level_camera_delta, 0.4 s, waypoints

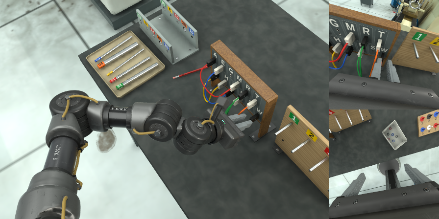R 184 646 50, 0 100 0, 49 0 -87, 110. L 119 876 463, 70 55 45, 54 0 -84, 16. Base. Camera 1037, -11 86 51, 99 12 0

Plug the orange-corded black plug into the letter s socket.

R500500500 L530535524500500500500 B500500500
